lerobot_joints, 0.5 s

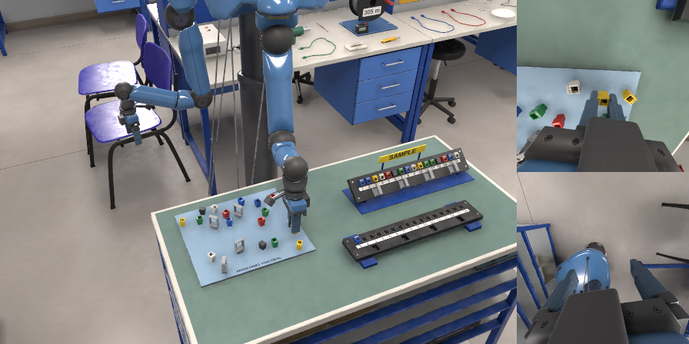R joints 44 -13 124 0 -111 -19, 271 -400 -7, 0 0 -100, -42 -91 0, 94. L joints 38 16 101 0 -113 100, 438 498 55, 7 5 -100, 66 74 8, 20. Torso joints 697. Base. Camera 1400 1024 1148, -65 -44 -62, -55 84 -3
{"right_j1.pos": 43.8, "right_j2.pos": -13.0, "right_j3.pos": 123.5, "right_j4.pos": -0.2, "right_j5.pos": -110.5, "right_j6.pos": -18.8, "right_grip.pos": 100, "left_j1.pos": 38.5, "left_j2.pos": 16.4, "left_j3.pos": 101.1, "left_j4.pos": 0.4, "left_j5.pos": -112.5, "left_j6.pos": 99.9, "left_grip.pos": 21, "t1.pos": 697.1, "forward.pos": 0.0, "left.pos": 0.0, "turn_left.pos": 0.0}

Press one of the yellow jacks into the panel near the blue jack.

{"right_j1.pos": 43.8, "right_j2.pos": -13.0, "right_j3.pos": 123.5, "right_j4.pos": -0.2, "right_j5.pos": -110.5, "right_j6.pos": -18.8, "right_grip.pos": 100, "left_j1.pos": 53.3, "left_j2.pos": 20.8, "left_j3.pos": 97.1, "left_j4.pos": 0.1, "left_j5.pos": -113.0, "left_j6.pos": 88.1, "left_grip.pos": 0, "t1.pos": 697.2, "forward.pos": 0.0, "left.pos": 0.0, "turn_left.pos": 0.0}
